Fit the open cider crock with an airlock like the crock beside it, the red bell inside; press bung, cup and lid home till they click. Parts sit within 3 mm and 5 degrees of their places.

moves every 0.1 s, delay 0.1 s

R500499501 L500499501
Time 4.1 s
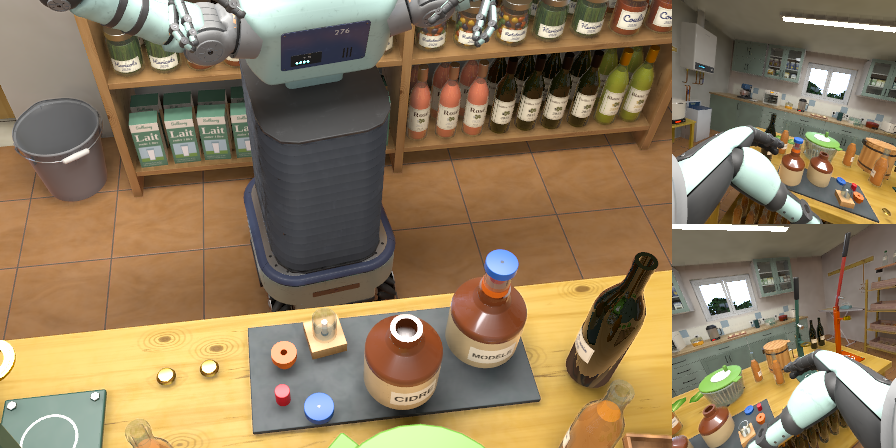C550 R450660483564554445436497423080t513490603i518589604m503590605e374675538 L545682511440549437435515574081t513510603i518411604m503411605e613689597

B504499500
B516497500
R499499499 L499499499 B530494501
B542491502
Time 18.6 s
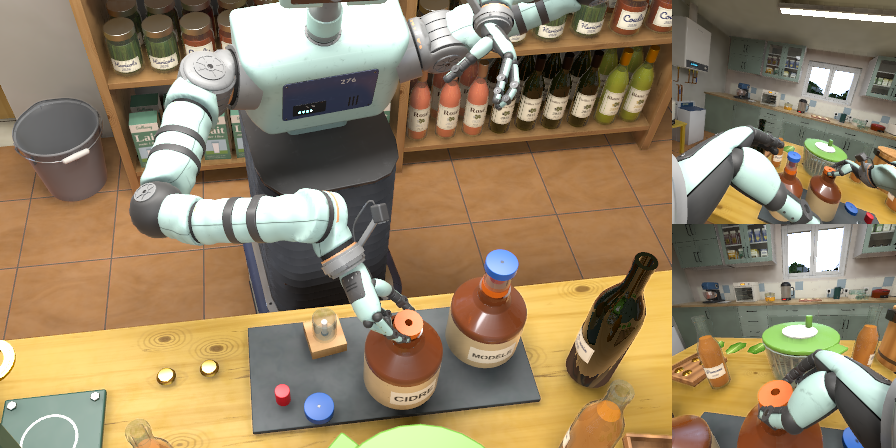C550 R518724392573568492489500401020t518517604i512562605m505538553e422718444 L548682472440549436434515574081t513510603i518411604m503411605e615689559

R499510500
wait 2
R500512500
R500515500
R500515500
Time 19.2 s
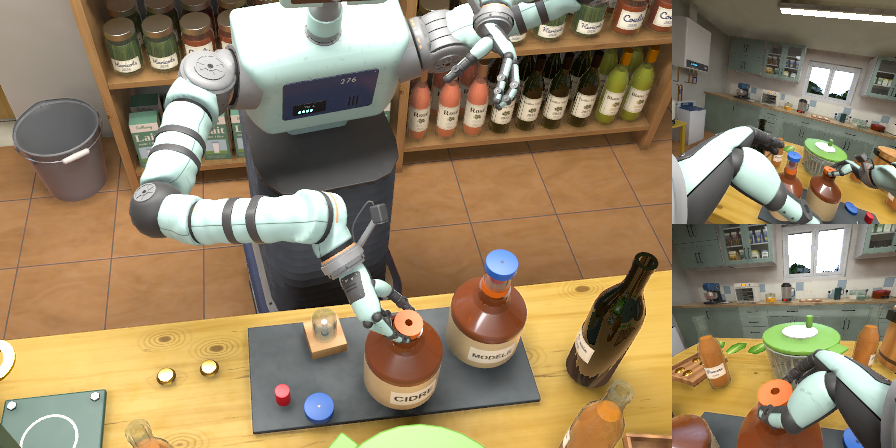C550 R518724392573568492490500401020t519517604i513562605m505538553e422719444 L548682473440549436434515574081t513510603i518411604m503411605e615689558

R500515500502501502500
hold
hold
R501508500
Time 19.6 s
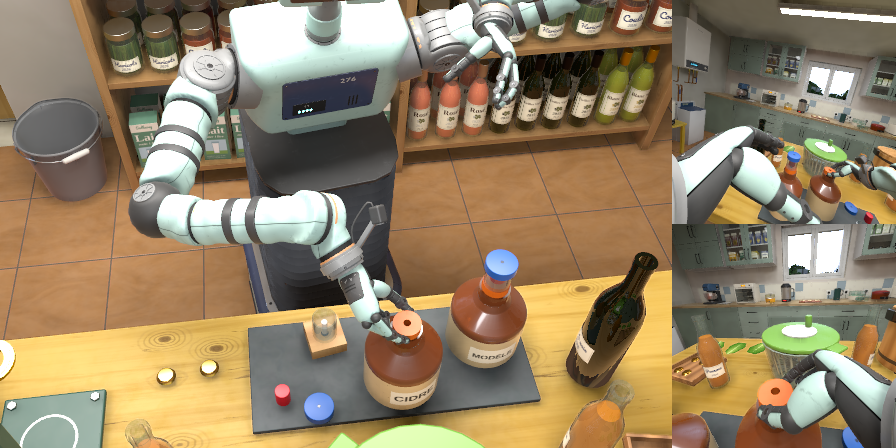C550 R518725392573568492489499401020t519517604i513562605m505538553e422719444 L548682473440549436434515574081t513510603i518411604m503411605e615689558

R501505500t497521494i502476493
R501502500t499507499i501492499
R501500500t501500500i501501500
Rt501500500i500502500
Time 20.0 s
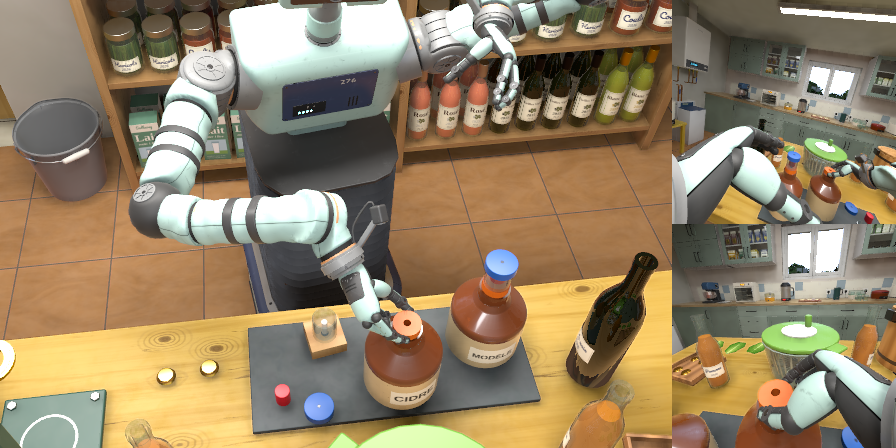C550 R518725392572569492489500401021t518516604i513562605m505538553e422718444 L548682472440549437434515574081t513510603i518411604m503411605e615689558

R500499501t501500500i500502500
R500490501t501499500i500502500
R499483502t499495500i500505500m500500501
R494483503t497489500i500510500m500499505
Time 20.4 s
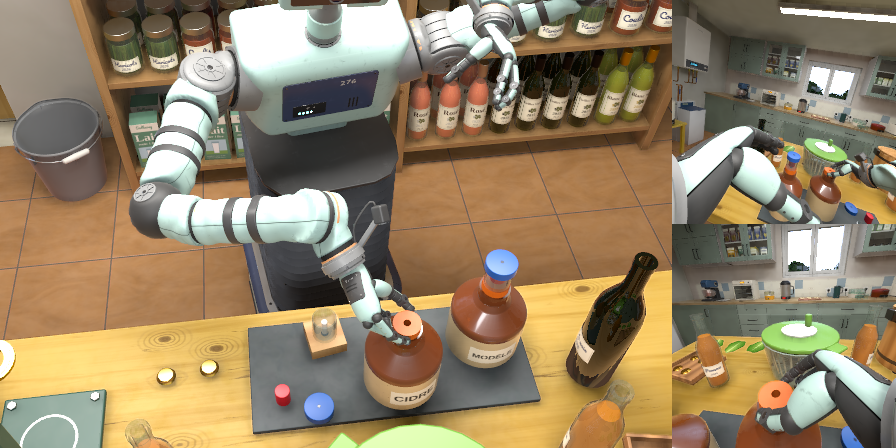C550 R518724392572569493489501401025t519513604i513564605m505538553e423717444 L548682472440549437434515574081t513510603i518411604m503411605e615689558

R487489505t495497500i499503500m500499506
R476497508500499499500t495496500i499504500m500499506
R465505510500498498500m500500504e466513507
R458512513500498497500t498499500m500500503e458519512
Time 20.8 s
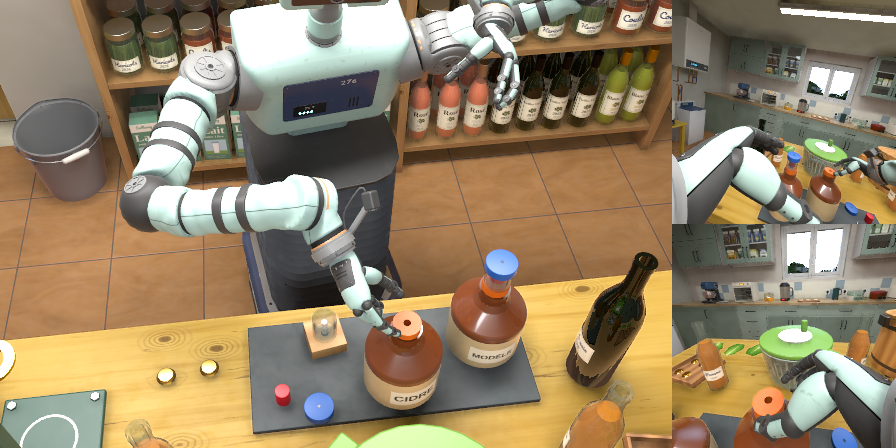C550 R511719395572569493490501401034t514507604i513571605m505536560e413716446 L548682472440549436434515574081t513510603i518411604m503411605e615689558

R454517516500497497500
R455521518499497497500
R457526518499497497500
R462531518500497497500
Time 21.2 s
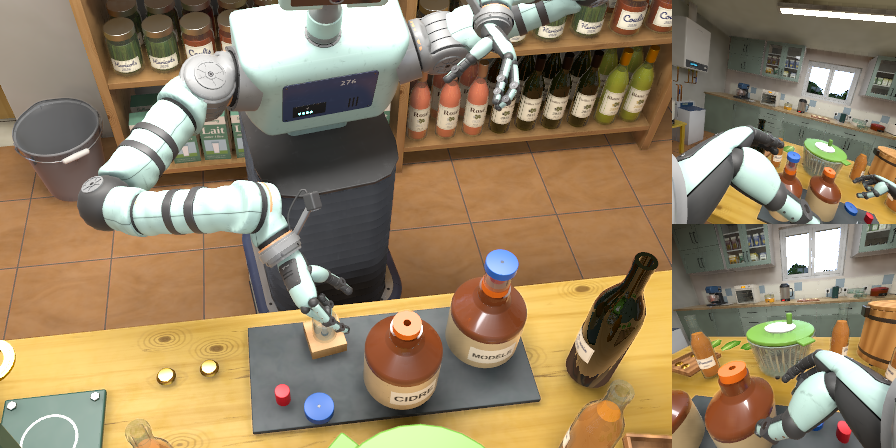C550 R492728402576565495493500400036t513506604i512573605m505536562e392724455 L548682472440549437434515574081t513510603i518411604m503411605e615689559

R467535518501497498500
R476534515500498499500
R484529512500499499500
R491520509
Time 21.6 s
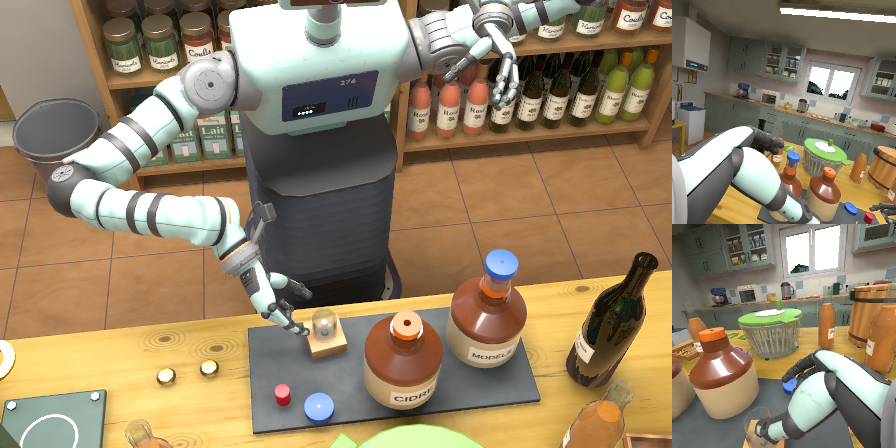C550 R480741408578563497496500400036t513506604i512573605m505536562e381728464 L548682472440549437434515574081t513510603i518411604m503411605e615689559

R496511506
R498506504
R499503502
hold
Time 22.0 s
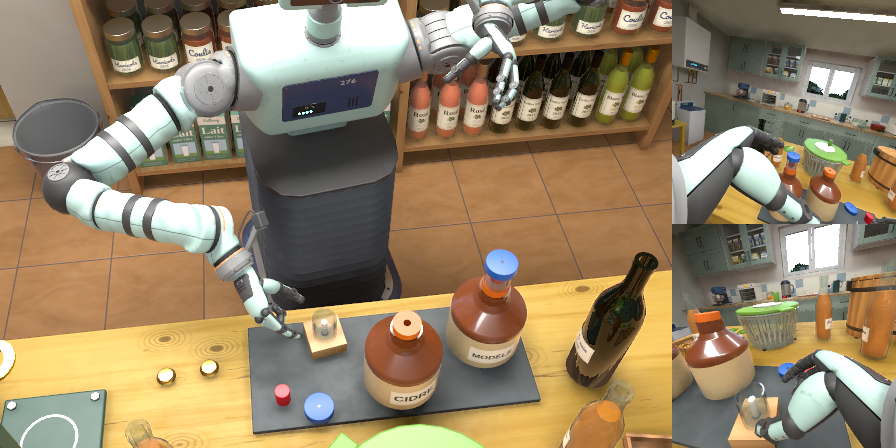C550 R477747411578562497497500400036t513506604i512573605m505536562e378731468 L548682472440549437434515574081t513510603i518411604m503411605e615689558

hold
hold
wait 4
R506504501
R514510501
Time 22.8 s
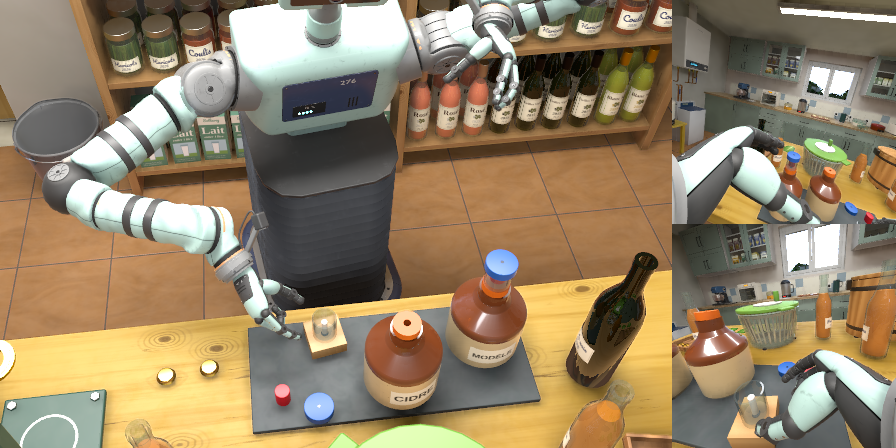C550 R478748410578563497497500400036t513506604i512573605m505536562e379732467 L548682472440549437434515574081t513510603i518411604m503411605e615689558

R519513500
R520514500500499500500
R515510501
R508506501t500503500i500498500
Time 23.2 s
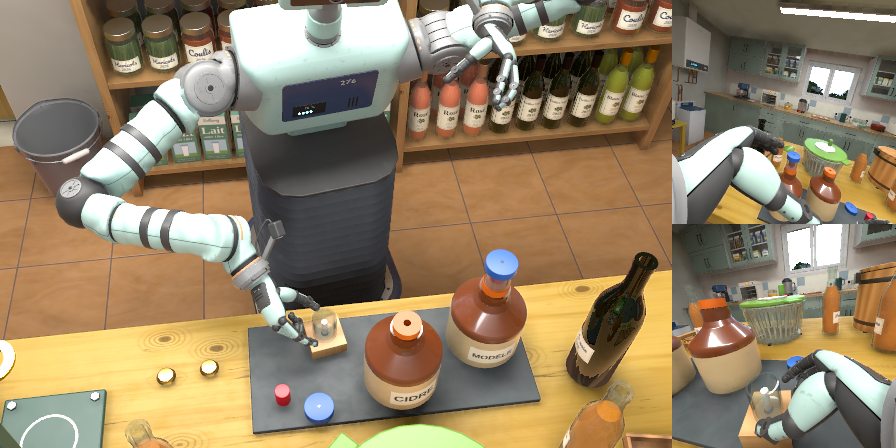C550 R486754410578563499498500400036t513506604i512573605m505536562e385738464 L548682472440549437434515574081t513510603i518411604m503411605e615689558

R504502501t500505500i500496500
Rt500505500i500496500
R500499501t500505500i500495500
R500499501i500495500
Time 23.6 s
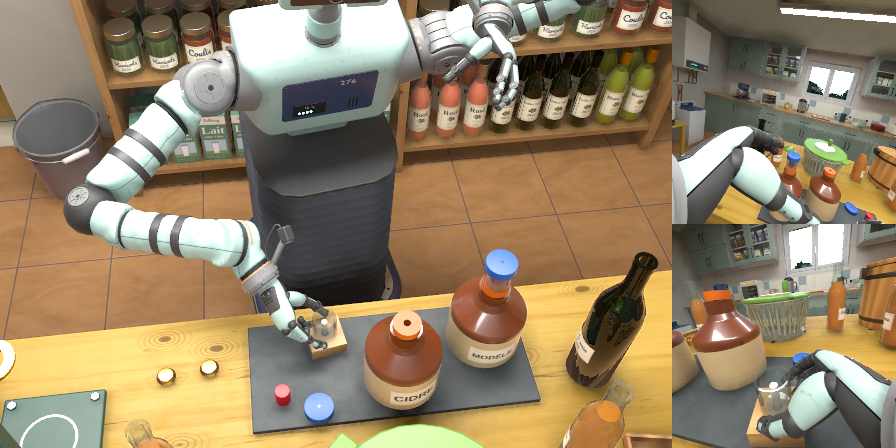C550 R487756410578563498498500400029t513510604i513569605m505536562e386739463 L548682472440549436434515574081t513510603i518411604m503411605e615689558

Rt499504500i500495500
Rt499504500i500495500
Rt500504500i500494500
Rt500501500i500498500
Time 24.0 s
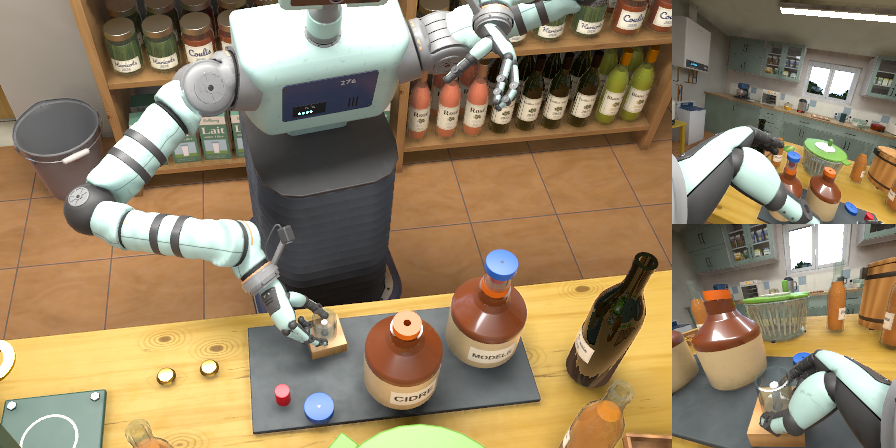C550 R488756410578563498498500400023t513514605i512564606m505536562e386739463 L548682472440549437434515574081t513510603i518411604m503411605e615689558

Rt501505499i501494499
Rt501511498i502489497m500500497
R500497501t501514498i502486497
R500488501
R501477499t501515497i501487497m500500497
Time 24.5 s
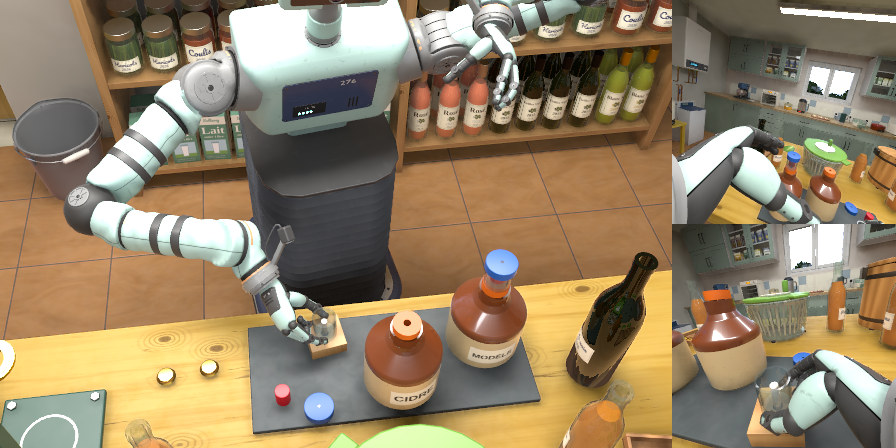C550 R488755410578563498498500400021t513515604i513562605m505536559e386738463 L548682472440549437434515574081t513510603i518411604m503411605e615689558

R506469494t501514497
R513463488m500500497
R518458483500501499500
R521455480500502499500i501486497m500500497
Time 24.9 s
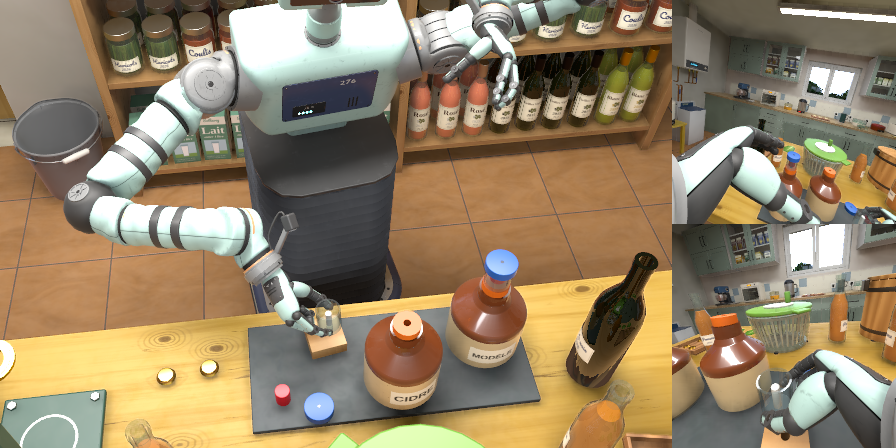C550 R492741406578562498497500400021t513515604i513562605m505536556e392731456 L548682472440549436434515574081t513510603i518411604m503411605e615689558

R522453479499503500500
R521453480499503500500
R518456482500503500500
R514463485500504500500m500501499
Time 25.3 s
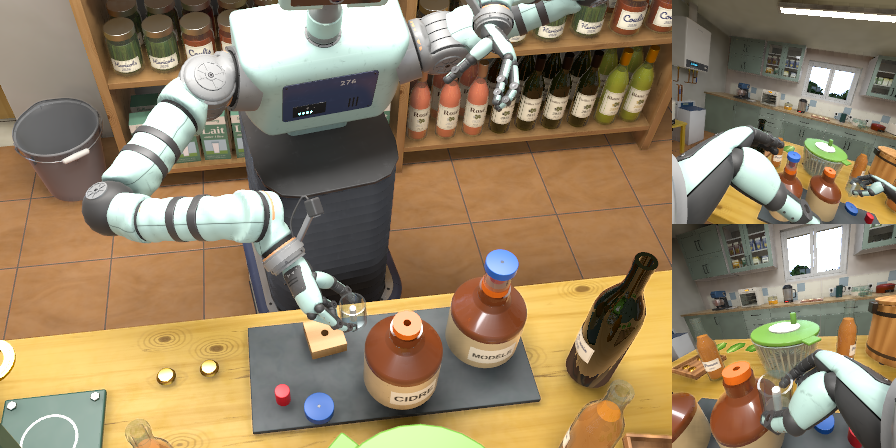C550 R501721396578562496494501400021t513515604i512562605m505536554e405720448 L548682472440549436434515574081t513510603i518411604m503411605e615689558

R509473491e520489493
R505483495499502500500
R502491498499502500500
R500495499
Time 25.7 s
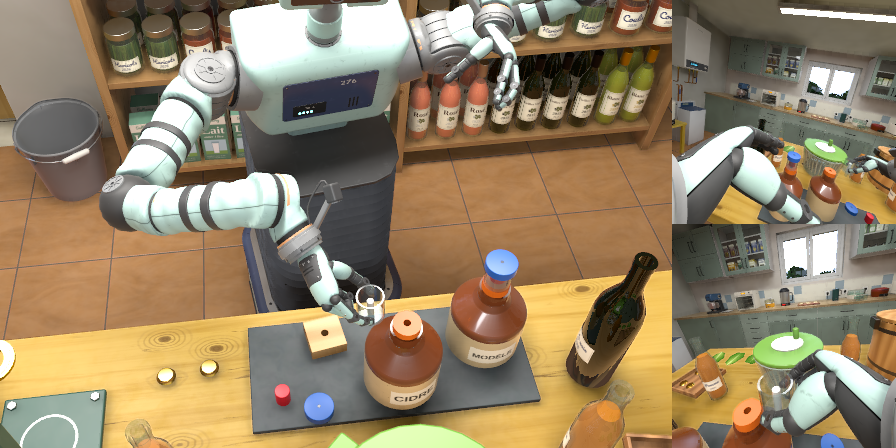C550 R505712392577563493490500400022t513515604i512562605m505537553e411715446 L548682472440549436434515574081t513510603i518411604m503411605e615689559

R499497500
hold
hold
hold
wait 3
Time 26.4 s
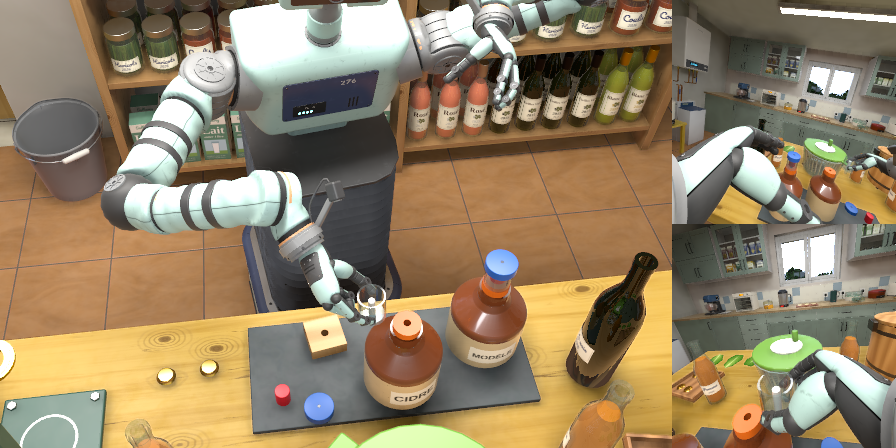C550 R505711392578563492489500401022t513515604i512562605m505537553e411715446 L548682472440549437434515574081t513510603i518411604m503411605e615689559

R510498501500500505500
R522497501501500511500
R530496501501500515500
R532496501501500516500
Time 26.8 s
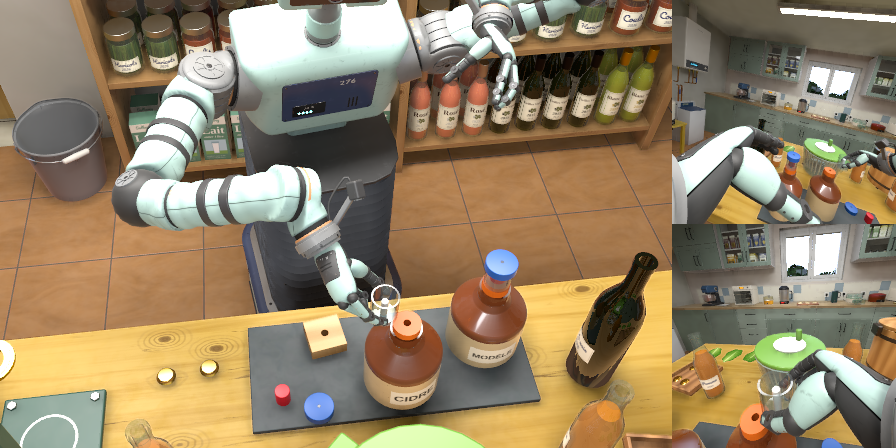C550 R511711392570571493489500401022t513515604i512562605m505537553e417711445 L548682472440549436434515574081t513510603i518411604m503411605e615689559

R525498502501500513500
R516501502500500508500
R506504501500500504500
R500505501
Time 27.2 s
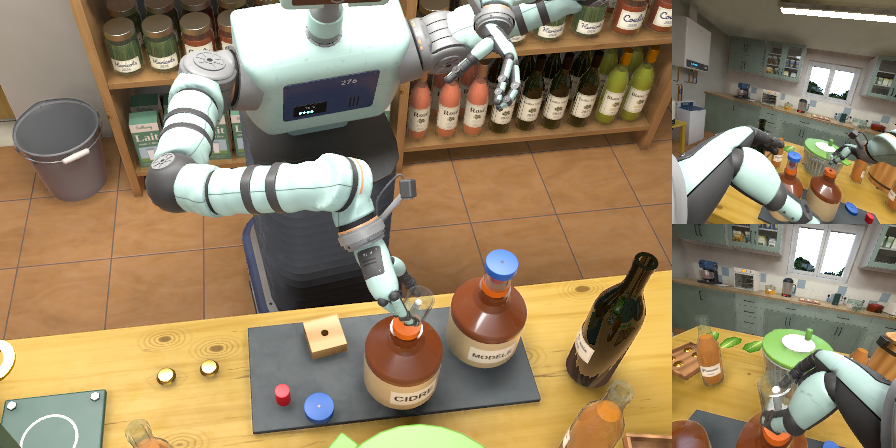C550 R521712392557582494490500401022t513515604i512562605m505537553e432702444 L548682472440549436434515574081t513510603i518411604m503411605e615689559

R498503501
R499501501
R500500501
R501499501
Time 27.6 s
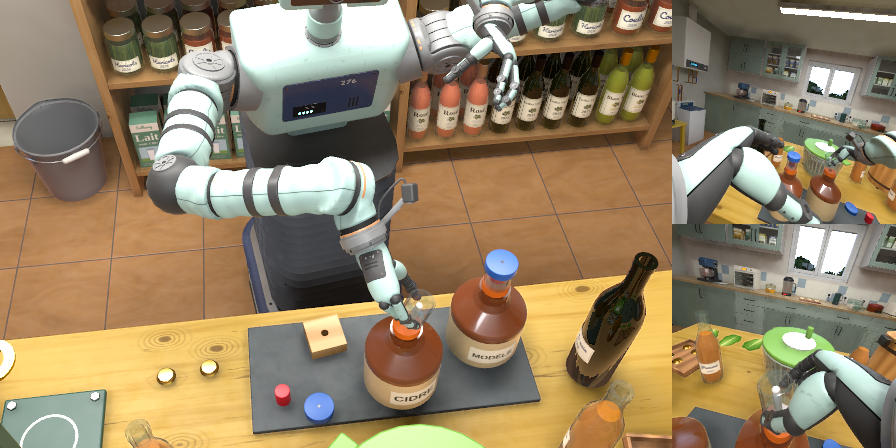C550 R521714392557582494490500401022t513515604i512562605m505537553e432703444 L548682472440549437434515574081t513510603i518411604m503411605e615689559

R500499501500500498500
R499499501499500496500
R496500501499500491500
R493501501499500486500
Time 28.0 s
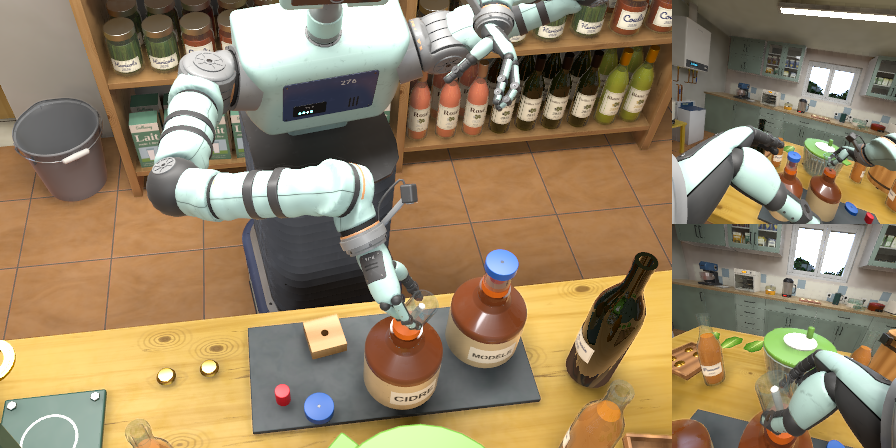C550 R522714392560579493490499401022t513515604i512562605m505537553e432704444 L548682472440549437434515574081t513510603i518411604m503411605e615689559

R491502502498500484500
R491503501498500485500
R494501501499500491500
hold
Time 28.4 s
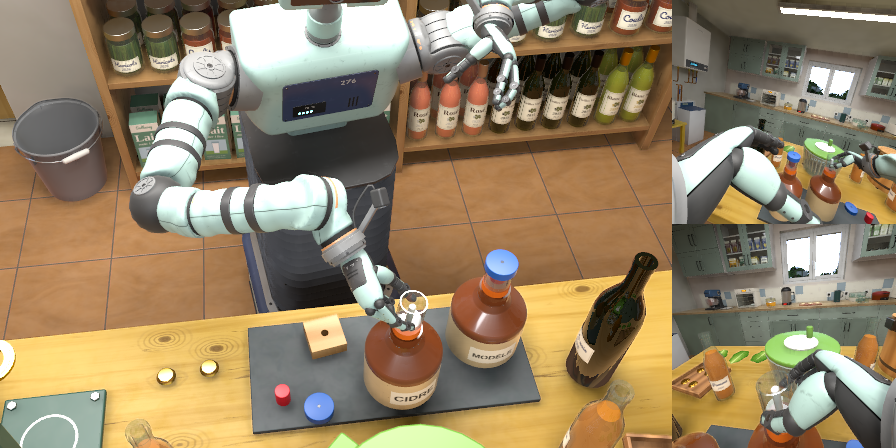C550 R519715392576564491489499401022t513515604i512562605m505537553e422715444 L548682472440549437434515574081t513510603i518411604m503411605e615689559

R500499502500500499500
hold
hold
R499502501t500517496i503483496
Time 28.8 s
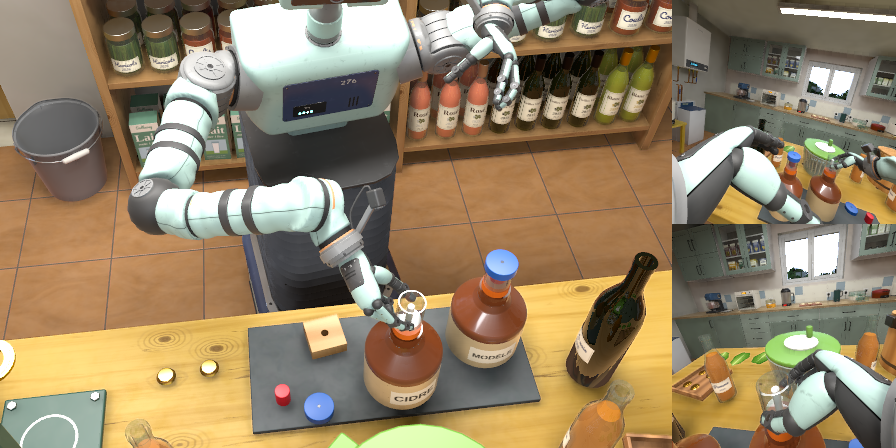C550 R519715392577563491489500401022t513515604i512562605m505537553e422715444 L548682472440549437434515574081t513510603i518411604m503411605e615689559

R499506501t501527492i504475492
R499507501t502529491i504472490e502510499
R499507501t503530491i504471490
R500508501
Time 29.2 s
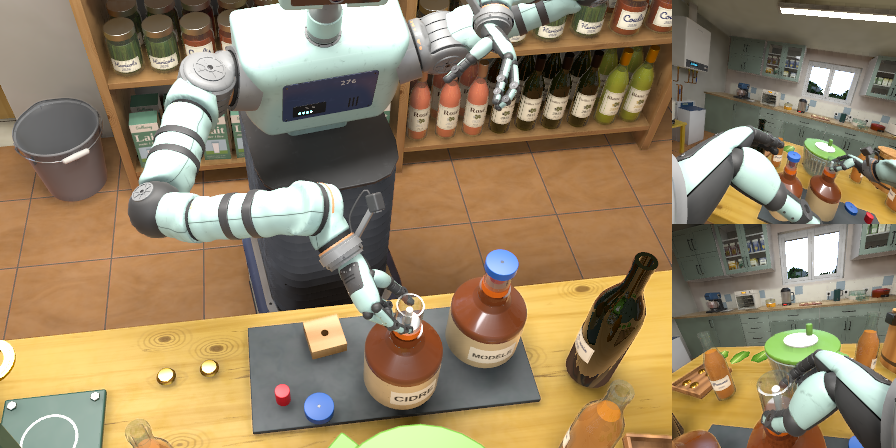C550 R519718392577563491489499401020t514516604i512561605m505537553e422718444 L548682472440549437434515574081t513510603i518411604m503411605e615690558

R500510500t501530491
R500509500
hold
hold
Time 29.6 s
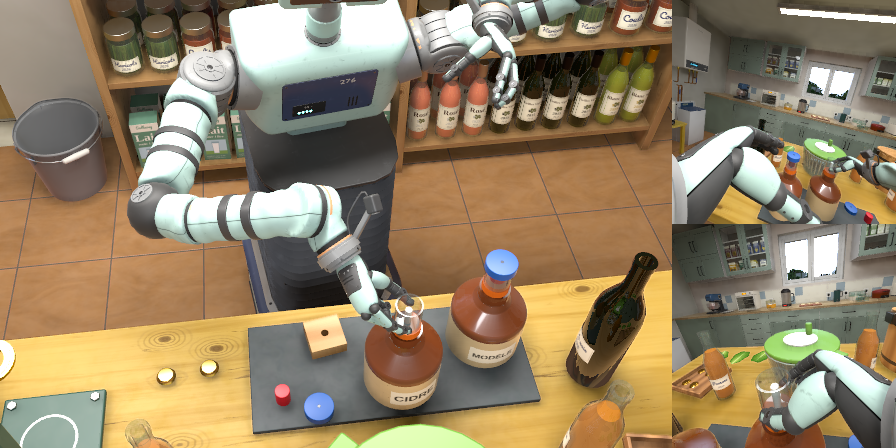C550 R518719392577563491489499401020t516516604i513562605m505537553e421719444 L548682473440549436434515574081t513510603i518411604m503411605e615689558

hold
R502505499
R502502499t500523494i503477493
R502501499t500508499i501492499
R501500500t500499500i499501500
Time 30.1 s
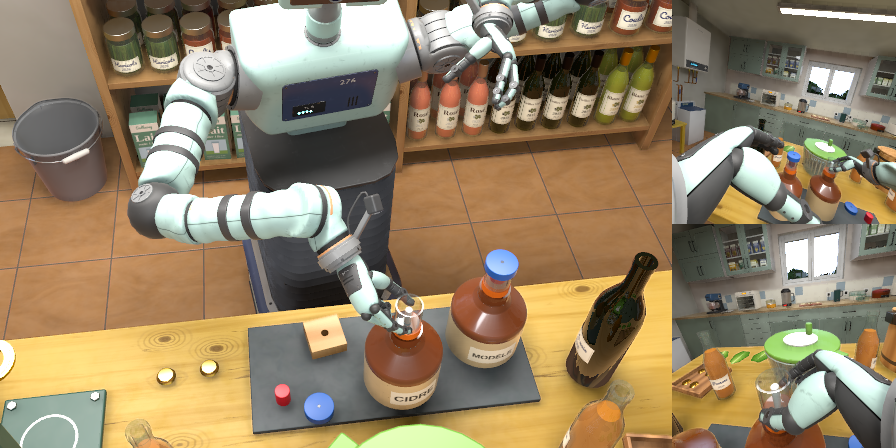C550 R518719392577563491489499401021t515516605i514561605m505537553e422719444 L548682472440549437434515574081t513510603i518411604m503411605e615689558

R501500500i499502500
R500499500t500499500i499502500
R491494502t500499500i500503500
R481489503t500495500i500506500m500500501
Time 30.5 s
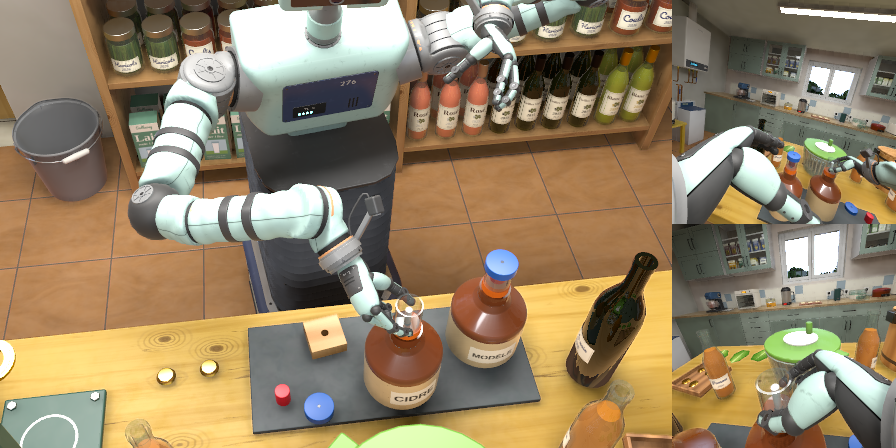C550 R518719392577563492489500401025t516513605i513563605m505537553e422718444 L548682472440549437434515574081t513510603i518411604m503411605e615690558

R473489503t498491499i500509500m500499505
R469493502500501500500t497501500i500499500m500499509
R467504499500502501500t498511499i500490499
R464516496500503501500t498502500i499498500
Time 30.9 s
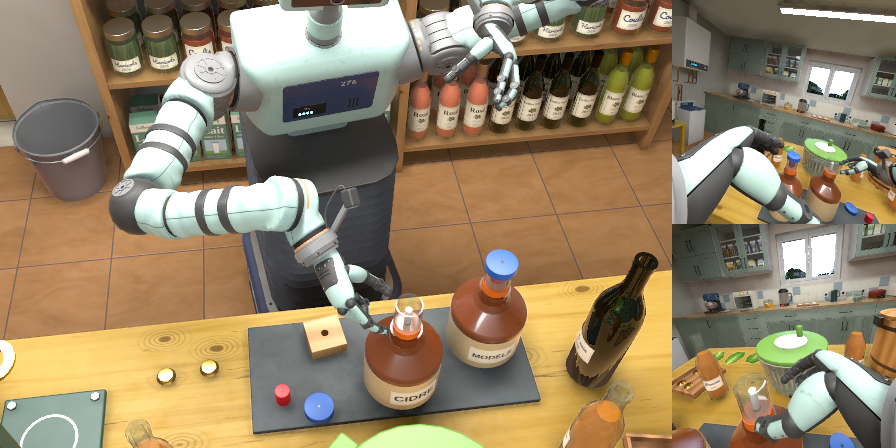C550 R506716393577563490488499401030t514509604i513568605m505536560e410717447 L548682472440549436434515574081t513510603i518411604m503411605e615690558

R460525494501503501500t499500500i499499500
R458530493501504501500t499500500
R457532494500504500500t500502500
R457533494500503500500e471519519
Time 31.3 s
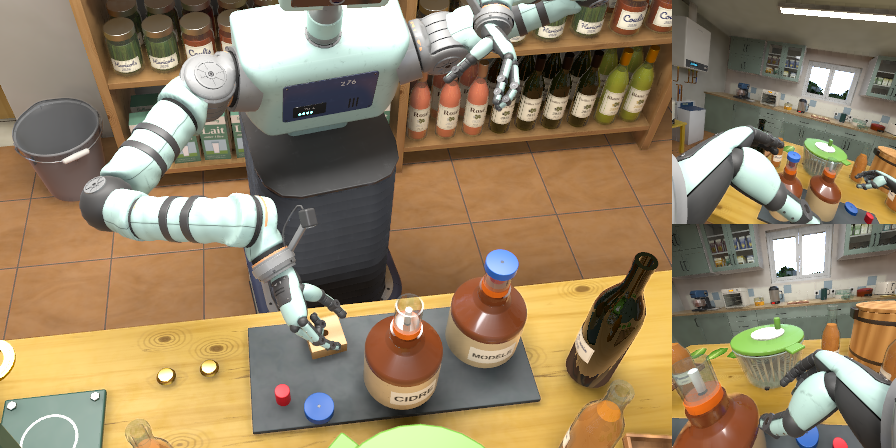C550 R489728389575564486482500402025t512513604i512565605m505536562e395723453 L548682472440549437434515574081t513510603i518411604m503411605e615690558

R457533494501502501500e474517519
R458533494501502501500
R463530495500502501500
R470524496
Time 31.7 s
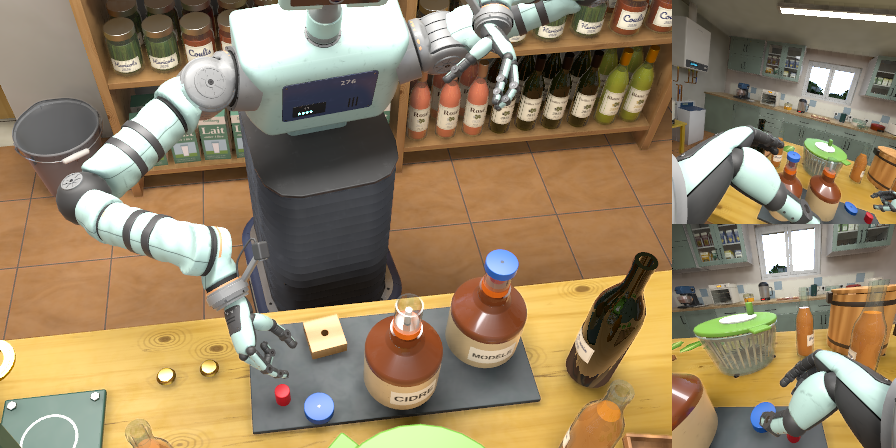C550 R470743387574565484479500402024t513514604i512565605m505536562e383729462 L548682472440549437434515574081t513510603i518411604m503411605e615689558

R479517497
R487510499
R493505500
R497501500
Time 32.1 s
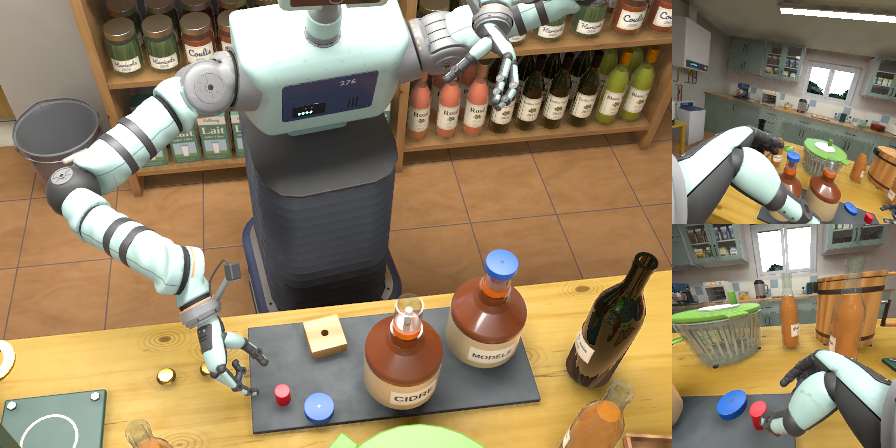C550 R462750385574565484479500402024t513514604i512565605m505536562e380730466 L548682472440549437434515574081t513510603i518411604m503411605e615689558

hold
R500499501
hold
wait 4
R507504501
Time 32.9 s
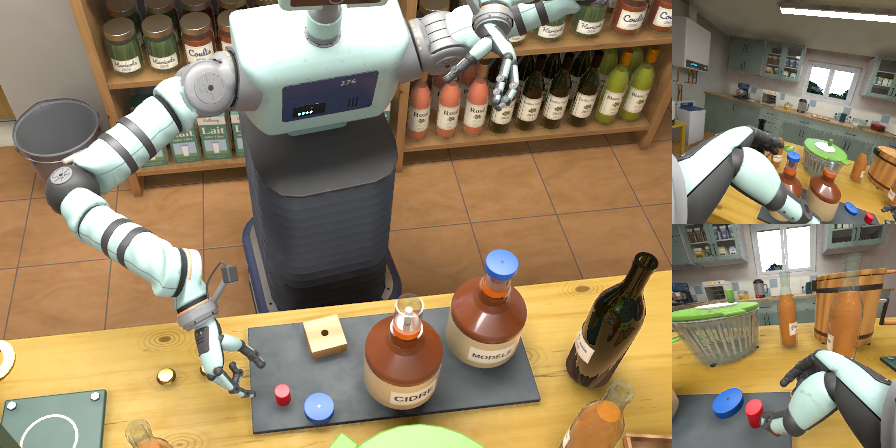C550 R462751385574565484479500402024t513514604i512565605m505536562e380731466 L548682472440549437434515574081t513510603i518411604m503411605e615689558

R513510500500501500500
R517513498
R518513498
R514510499
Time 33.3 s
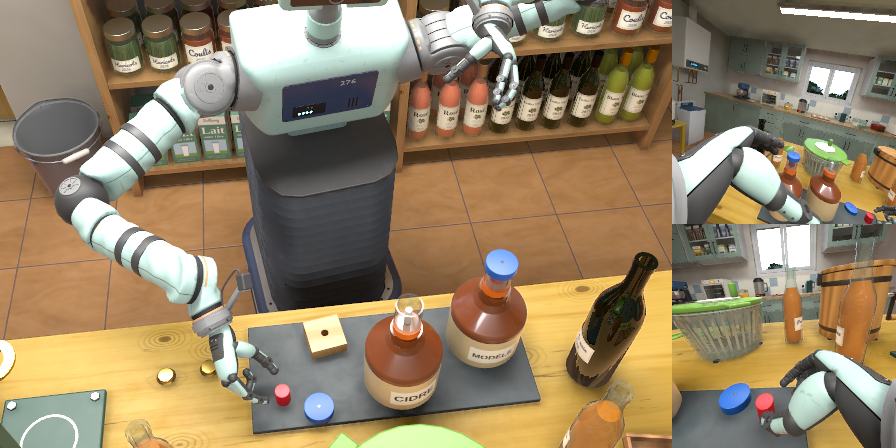C550 R468756384574565484478500402024t513514604i512565605m505536562e383734464 L548682472440549437434515574081t513510603i518411604m503411605e615689558

R508505499t500502500i500497500
R504502500t500505500i500495500
hold
R500499501t500504500i500495500
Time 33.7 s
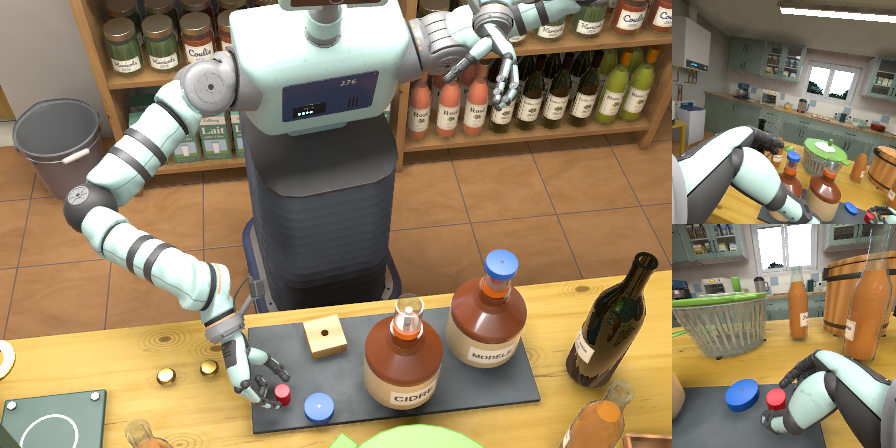C550 R471758384574565483478500402018t513517604i512561605m505536562e387737462 L548682472440549437434515574081t513510603i518411604m503411605e615689558

Rt500504500i500495500
Rt500504500i500495500
Rt500504500i500495500
Rt500504500i500495500
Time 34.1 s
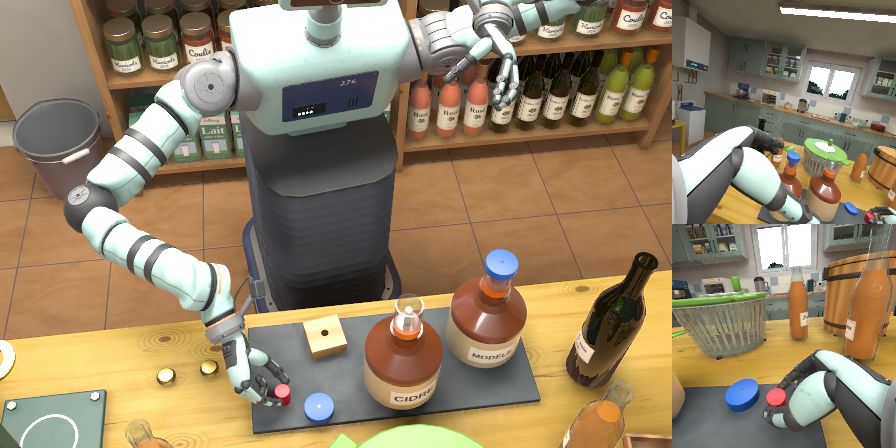C550 R471758384574565483478500402012t513521604i512556605m505536562e387737462 L548682472440549437434515574081t513510603i518411604m503411605e615689558

Rt500501500i500499500
Rt500504499i501495499m500500499
Rt500508498i501492498m500500497
R500497501
R502490502t500509498i501491498m500500497
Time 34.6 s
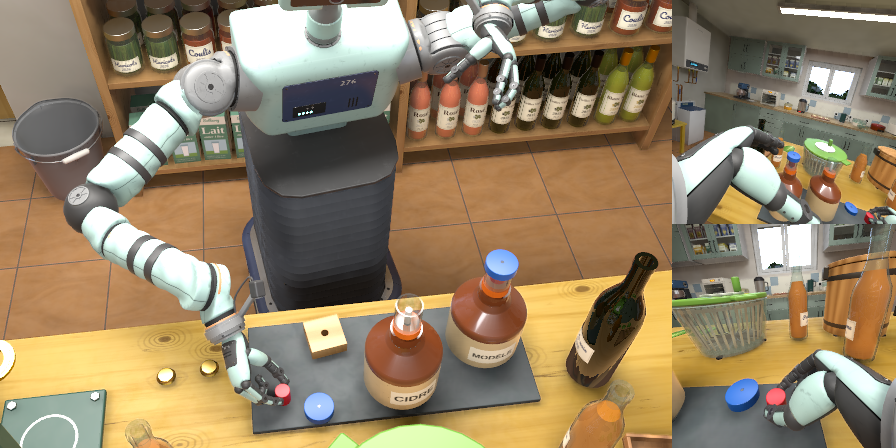C550 R471758384574565483478500402010t513522604i513554605m505536560e387737462 L548682472440549437434515574081t513510603i518411604m503411605e615689558

R506481503t501509498m500500497
R513471505
R520463506m500500497
R525458507
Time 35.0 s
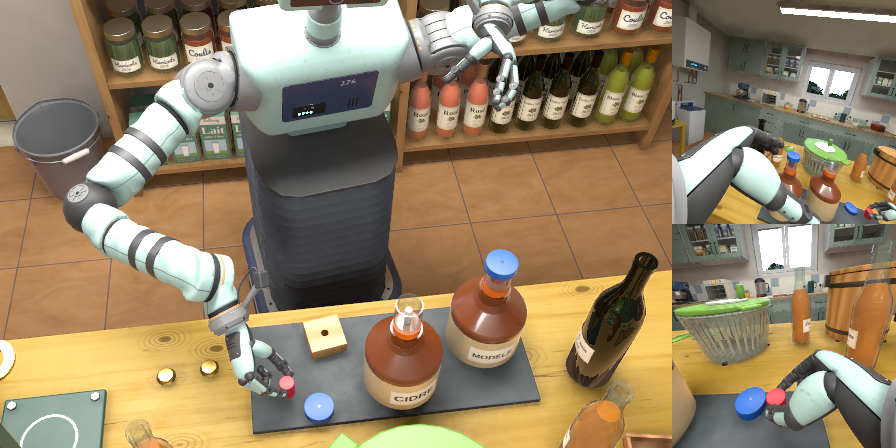C550 R474751384574565483478500402010t512523604i513554606m505537557e388734460 L548682472440549437434515574081t513510603i518411604m503411605e615689558

R526456508
R526457508500499500500m500500498
R526456508
R526456508
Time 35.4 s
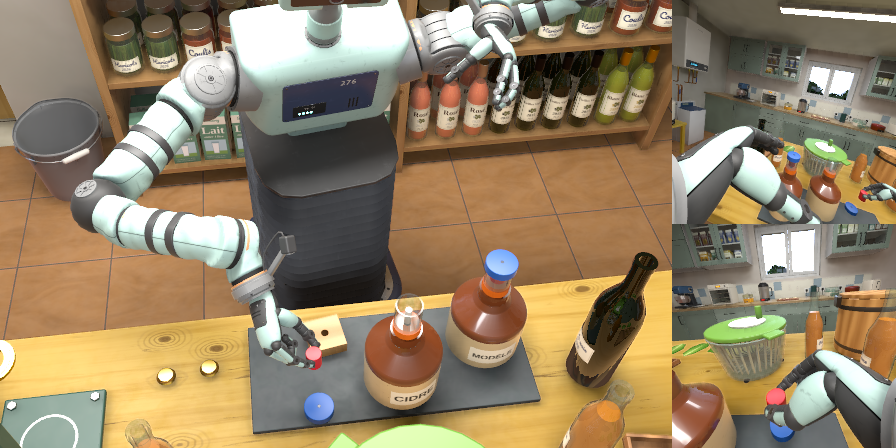C550 R487731388574566484478500402010t513523604i513554606m505537554e398723452 L548682472440549436434515574081t513510603i518411604m503411605e615689558

R526456508m500501499
R525457508
R524459508499499499500
R520464507
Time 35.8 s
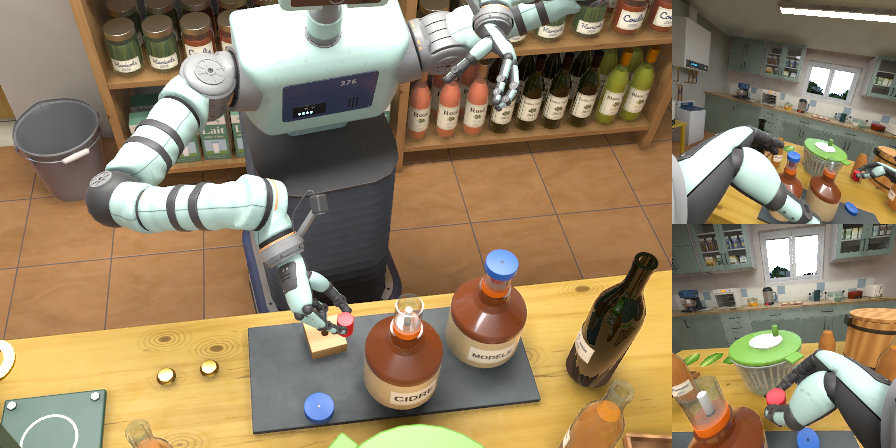C550 R498712391574565484479500402010t513523604i513554606m505537553e409712447 L548682472440549436434515574081t513510603i518411604m503411605e615689558

R515471506
R510480504500500500500
R506488503
R502493502
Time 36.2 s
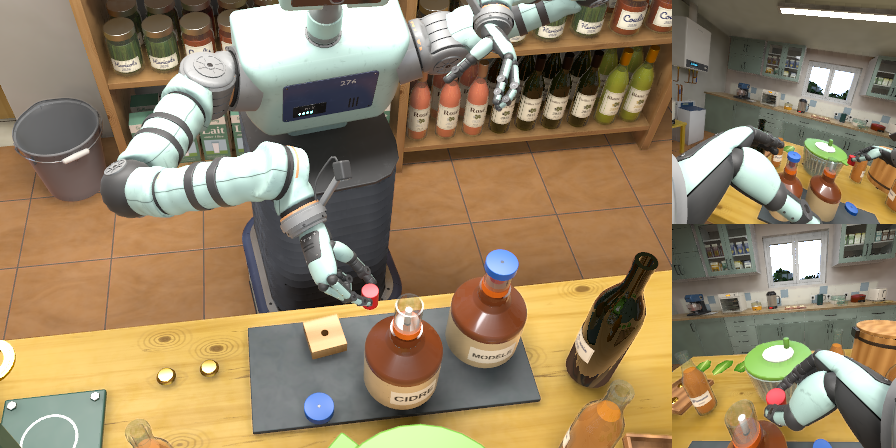C550 R505702392574565485479500402010t513523604i513554606m505538553e414706446 L548682472440549436434515574081t513510603i518411604m503411605e615689558

R500496502
hold
R499498501
hold
hold
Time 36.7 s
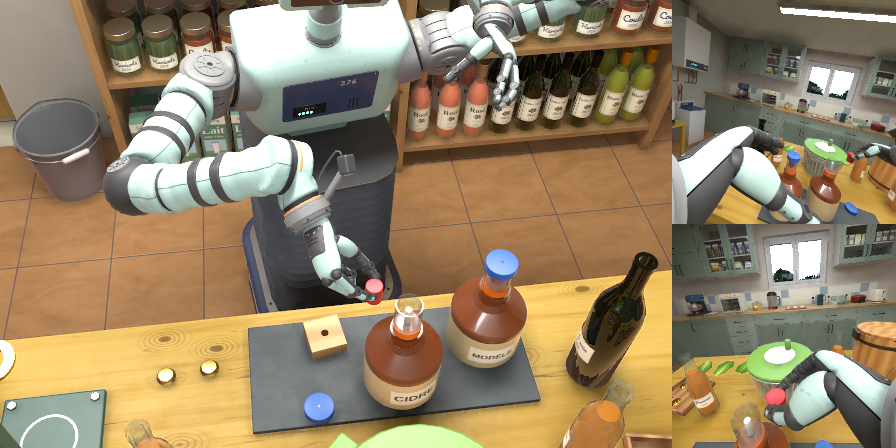C550 R505701393574565484479500402010t513523604i513554606m505538553e415706446 L548682472440549437434515574081t513510603i518411604m503411605e615689558

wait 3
R514499501e517502496
R529499502e530501494
R530501502500500501500
R523503502
